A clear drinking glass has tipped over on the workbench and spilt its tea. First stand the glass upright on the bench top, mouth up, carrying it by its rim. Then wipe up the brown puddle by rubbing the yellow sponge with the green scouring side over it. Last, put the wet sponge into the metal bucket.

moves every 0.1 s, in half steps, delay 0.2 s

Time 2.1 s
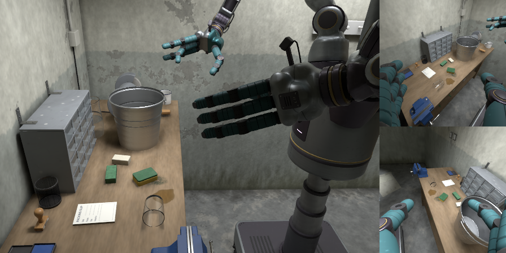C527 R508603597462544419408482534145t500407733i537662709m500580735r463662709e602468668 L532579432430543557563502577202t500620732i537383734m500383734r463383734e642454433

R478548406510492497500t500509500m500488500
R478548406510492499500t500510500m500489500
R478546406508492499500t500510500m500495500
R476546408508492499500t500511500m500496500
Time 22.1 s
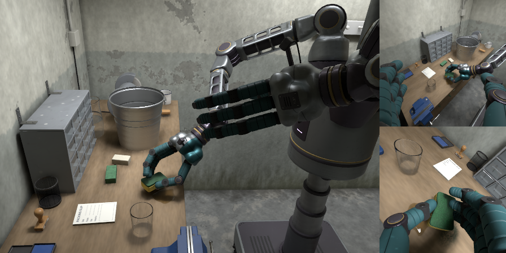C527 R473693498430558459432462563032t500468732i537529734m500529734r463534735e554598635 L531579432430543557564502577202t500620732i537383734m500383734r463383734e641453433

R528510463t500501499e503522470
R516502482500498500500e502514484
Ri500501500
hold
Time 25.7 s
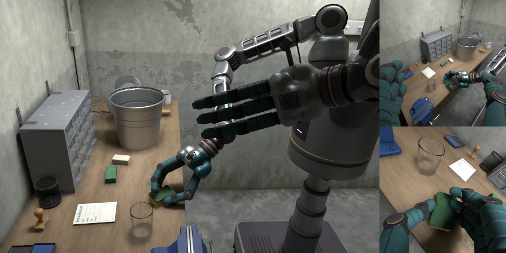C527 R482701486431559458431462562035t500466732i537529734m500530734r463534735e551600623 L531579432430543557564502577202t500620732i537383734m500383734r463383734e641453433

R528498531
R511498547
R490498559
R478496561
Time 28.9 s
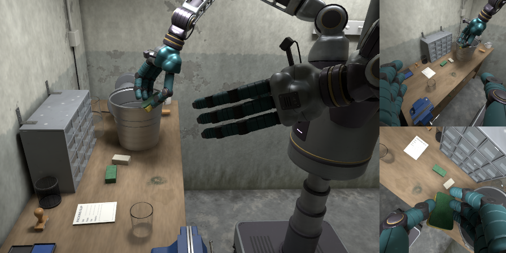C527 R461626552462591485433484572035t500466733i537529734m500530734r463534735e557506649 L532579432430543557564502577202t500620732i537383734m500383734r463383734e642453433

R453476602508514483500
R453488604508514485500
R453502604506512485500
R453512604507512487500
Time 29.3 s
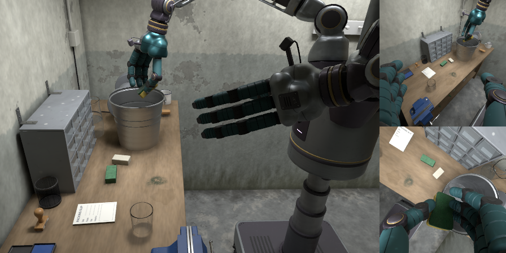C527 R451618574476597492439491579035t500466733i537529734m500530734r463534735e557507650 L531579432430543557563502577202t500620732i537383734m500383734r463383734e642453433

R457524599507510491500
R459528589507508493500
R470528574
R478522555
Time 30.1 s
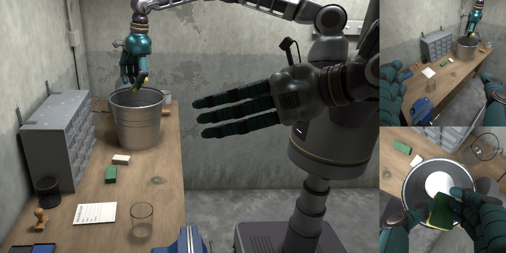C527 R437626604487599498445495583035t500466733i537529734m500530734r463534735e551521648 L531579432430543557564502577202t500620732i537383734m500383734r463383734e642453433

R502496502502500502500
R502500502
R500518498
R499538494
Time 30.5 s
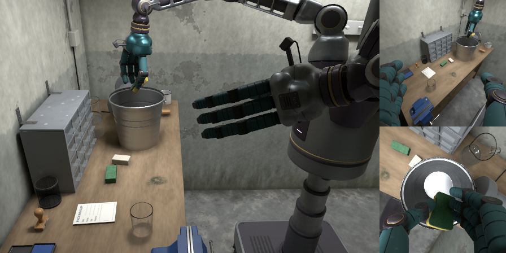C527 R437625604486599499445493583035t500466733i537529734m500530734r463534735e551520648 L531579432430543557564502577202t500620732i537383734m500383734r463383734e642453433

R499560494
R498572496
R500588498
R502598500
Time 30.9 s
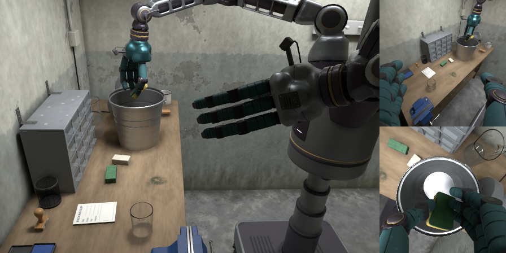C527 R436635603487599499445493583035t500466733i537529734m500530734r463534735e550524647 L531579432430543557564502577202t500620732i537383734m500383734r463383734e642453433

R504604502
R504602502
R504602502
R504602504500500504500
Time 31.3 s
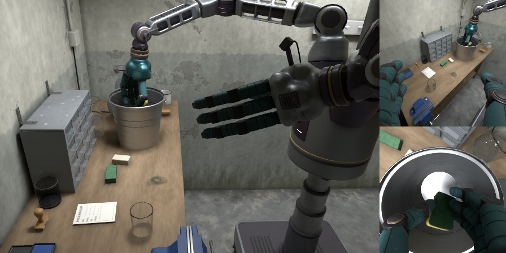C527 R436657602487599499445494583035t500466733i537529734m500530734r463534735e547536645 L531579432430543557563502577202t500620732i537383734m500383734r463383734e642453433

R502600504
R502592504
R504580504
R502564502
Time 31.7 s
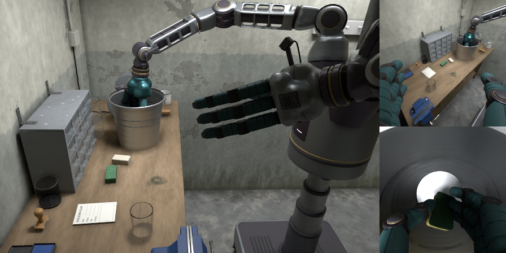C527 R436678602487599499445493583035t500466733i537529734m500530734r463534735e545549642 L531579432430543557563502577202t500620732i537383734m500383734r463383734e642453433

R502544502
R502530502
R502512504
hold
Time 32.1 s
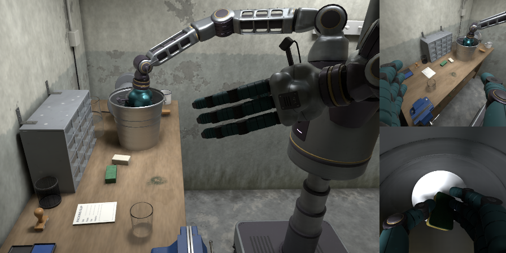C527 R436692602486599499445493583035t500466733i537529734m500530734r463534735e544559639 L531579432430543557564502577202t500620732i537383734m500383734r463383734e642453433

hold
hold
R502498502r500496499
Rt500498500i500504501m500503501r500500499
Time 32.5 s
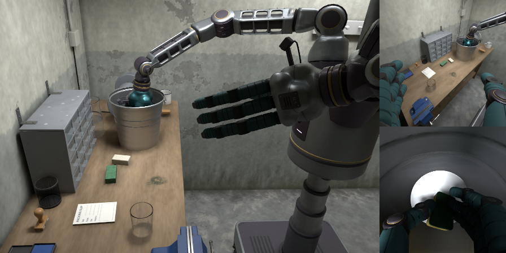C527 R436693602485599500445492583035t500466733i537529734m500530734r463534735e544560639 L532579432430543557564502577202t500620732i537383734m500383734r463383734e642453433

Rt500492500i500510501m500509501r500505500
Rt500489499i500513500m500513500r500509499
Rt500490499i500511500m500511500r500508499
Rt500492499i500506500r500506499
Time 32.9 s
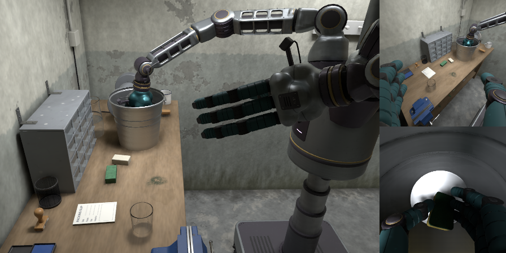C527 R436693602485599499445492583041t500463733i537533735m500532735r463536735e544560639 L531579432430543557564502577202t500620732i537383734m500383734r463383734e642453433

Rt500496500m500503500r500503500
Rt500499500r500501500
R502494502t500501500r500499500
R502478502
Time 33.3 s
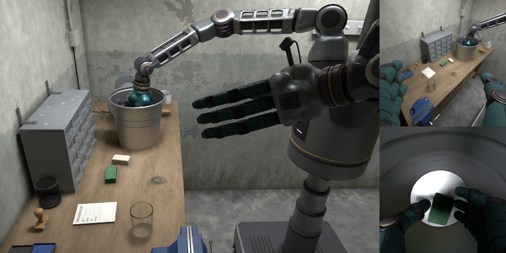C527 R436693602485599499445492583062t500453732i537543735m500543735r463544734e544560639 L531579432430543557564502577202t500620732i537383734m500383734r463383734e642453433

R502456504
R502428504
R502408502
R502392502
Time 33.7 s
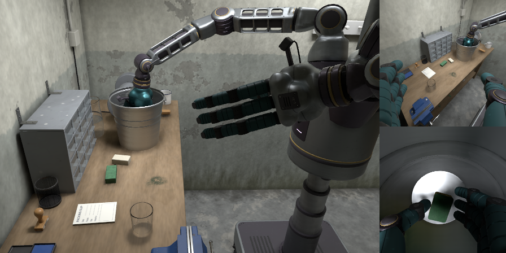C527 R436688603485599500445492583062t500453732i537543735m500544735r463544734e545557640 L531579432430543557564502577202t500620732i537383734m500383734r463383734e642453433

R502384502
R502380502
R502380500
R500380502
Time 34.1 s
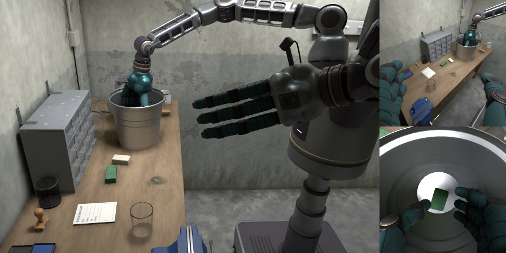C527 R436666603484599500446491583062t500454732i537543735m500544735r463543734e546543645 L532579432430543557564502577202t500620732i537383734m500383734r463383734e642453433

R502378500
R504380502498500500500
R508380501499500506500
R514380502500500514500
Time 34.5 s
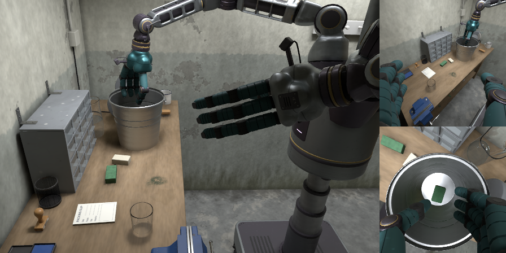C527 R436641602484599499445491583062t500454732i537543735m500544735r463543734e549529647 L531579432430543557564502577202t500620732i537383734m500383734r463383734e642453433

R522382502500500522500
R530390503500500522500
R534404502498498518500e552432539
R528426501497498512500e539456528
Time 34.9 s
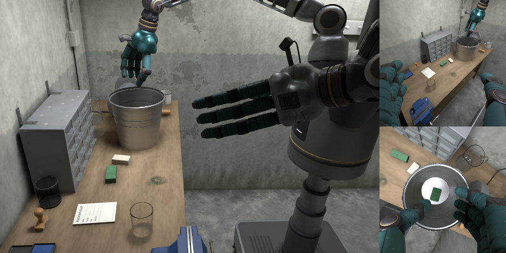C527 R438620602473596500447485583062t500454732i537543735m500544735r463543734e558511655 L531579432430543557564502577202t500620732i537383734m500383734r463383734e642453433

R522450502499500506500
R512476503498500500500
R504490502
hold
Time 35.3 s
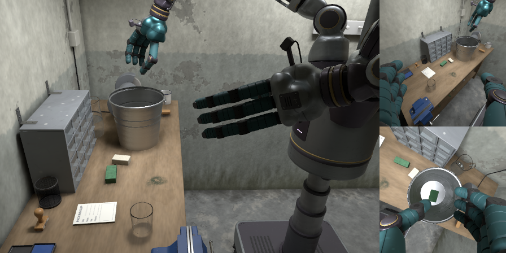C527 R444603602461592500449478583062t500454732i537543735m500544735r463543734e568497661 L532579432430543557564502577202t500620732i537383734m500383734r463383734e642454433

hold
hold
hold
R504496502
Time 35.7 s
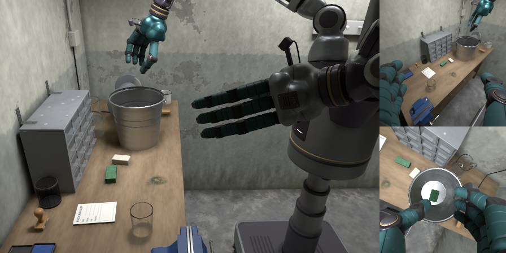C527 R444603602462593499448480583062t500454732i537543735m500544735r463543734e569497662 L531579433430543557564502577202t500620732i537383734m500383734r463383734e642453433

R504496502
hold
hold
hold
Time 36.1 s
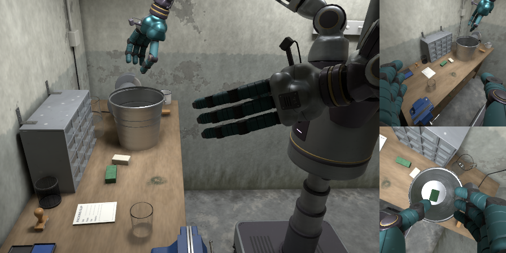C527 R444603602462593499448480583062t500454732i537543735m500544735r463543734e569497662 L532579432430543557564502577202t500620732i537383734m500383734r463383734e642453433

hold
hold
hold
hold
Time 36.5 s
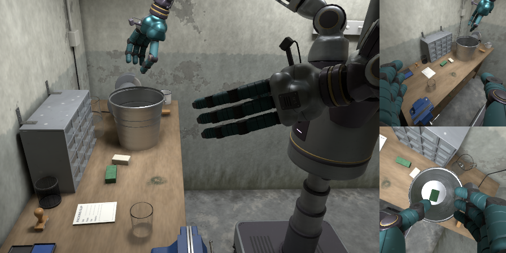C527 R444603602462593499448480583062t500454732i537543735m500544735r463543734e569496662 L532579432430543557564502577202t500620732i537383734m500383734r463383734e642453433

hold
hold
hold
hold
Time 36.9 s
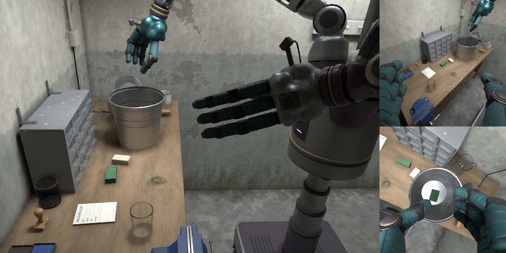C527 R444603602462593499448480583062t500454732i537543735m500544735r463543734e569497662 L531579432430543557564502577202t500620732i537383734m500383734r463383734e642453433

hold
hold
hold
hold
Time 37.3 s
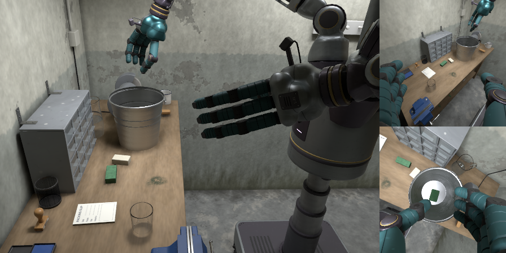C527 R444603602462593499448480583062t500454732i537543735m500544735r463543734e569497662 L531579432430543557564502577202t500620732i537383734m500383734r463383734e642453433

hold
hold
hold
hold
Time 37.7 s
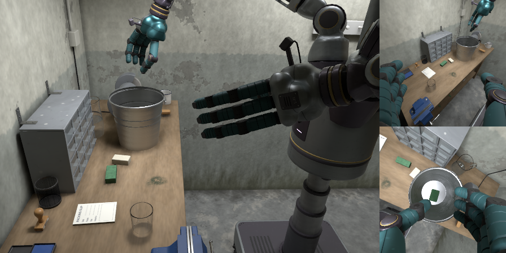C527 R444603602462593499448480583062t500454732i537543735m500544735r463543734e569497662 L531579432430543557564502577202t500620732i537383734m500383734r463383734e642453433

done
